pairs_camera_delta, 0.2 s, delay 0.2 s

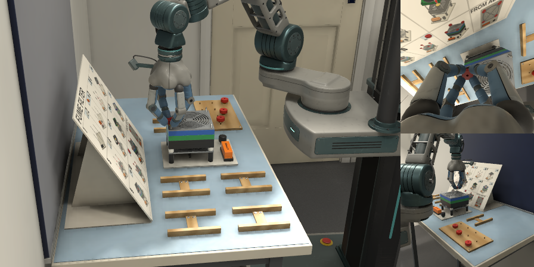R -76 -40 1354, -2 90 44, 87 -21 46, 18, tips 0 -18 157, 18 0 157, 0 19 158, -19 0 157. Base. Camera 696, 1 -90 -44

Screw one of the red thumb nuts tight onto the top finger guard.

position x=+0 y=+5 z=+2 rotation rx=+0.1 ry=-2.7 rz=-1.3 grip=-15 thumb thumb_x=+0 thumb_y=+10 thumb_z=-5 index index_x=-13 index_y=+1 index_z=-6 middle middle_x=+0 middle_y=-18 middle_z=-9 ring ring_x=+13 ring_y=+1 ring_z=-6 | base forward=+0 left=+0 turn_left=+0.0
